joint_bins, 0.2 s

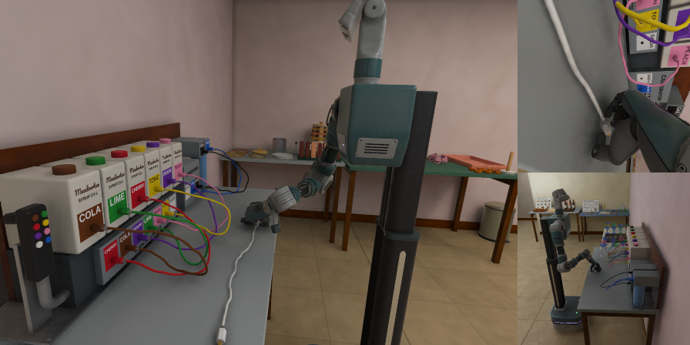R joints 11 28 -62 113 -30 -104 42, 378 -144 821, -1 -65 -76, 100 -1 0, 17, tips 17 25 107, 17 69 108, 6 44 74, -10 40 66, -21 39 59. Torso joints 781. Base. Camera 266 897 1290, 10 -97 -23, -99 -11 3

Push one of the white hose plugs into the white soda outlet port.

128 128 128 128 128 128 128 40 128 130 128 128 126 128 128 128 128 128 128 128 128 128 128 128 128 128 128
